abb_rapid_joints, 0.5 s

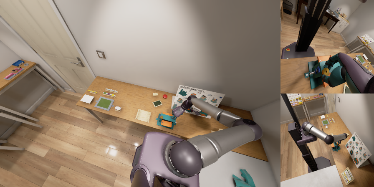R joints 55 94 56 87 -55 71 -121, 409 -61 935, 0 -1 -100, -74 68 -1, 20, tips 14 29 124, 24 64 125, 6 65 125, -10 42 57, -22 41 51. Torso joints 947. Base. Camera 11 172 1820, 53 16 -83, 28 -96 0
MoveAbsJ [55.3,93.8,56.3,87.2,-55.2,70.8,-120.6], vmax, fine, tool0;
g_MoveTo 20.5;
Set_thumb [14.5,29.2,124.3];
Set_index [23.6,63.9,125.2];
Set_middle [5.9,65.5,125.0];
Set_ring [-9.8,41.8,56.7];
Set_little [-21.8,41.0,51.5];
Set_torso [946.6];
Set_base [0.0,0.0,0.0];

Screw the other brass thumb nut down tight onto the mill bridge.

MoveAbsJ [70.6,87.3,46.0,106.2,-52.5,20.4,-68.5], vmax, fine, tool0;
g_MoveTo 5.5;
Set_thumb [15.2,36.6,122.3];
Set_index [23.5,61.7,124.2];
Set_middle [5.9,61.9,124.0];
Set_ring [-10.3,42.6,55.9];
Set_little [-21.8,42.1,50.3];
Set_torso [949.7];
Set_base [0.0,0.1,0.0];
